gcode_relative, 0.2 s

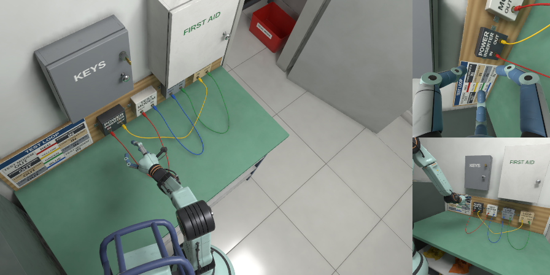R 503 -53 280, 95 6 -31, -31 23 -92, 60, tips 0 -38 147, 33 19 146, -33 19 147. Base. Camera -74 227 1677, 28 -37 -89, -61 -78 13

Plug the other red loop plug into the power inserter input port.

M2
